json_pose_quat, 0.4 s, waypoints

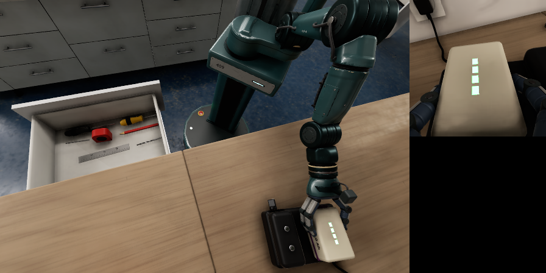R 516 419 288, 73 53 -43, 55 -83 -9, 66, tips 0 -40 122, 10 39 123, -10 41 123. Camera 665 115 758, -41 -13 -90, -46 88 9
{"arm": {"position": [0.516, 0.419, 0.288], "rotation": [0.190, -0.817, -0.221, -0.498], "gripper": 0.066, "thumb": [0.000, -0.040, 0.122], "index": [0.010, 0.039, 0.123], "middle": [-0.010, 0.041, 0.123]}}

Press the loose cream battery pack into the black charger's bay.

{"arm": {"gripper": 0.071, "thumb": [0.000, -0.043, 0.122], "index": [0.010, 0.042, 0.123], "middle": [-0.010, 0.044, 0.123]}}
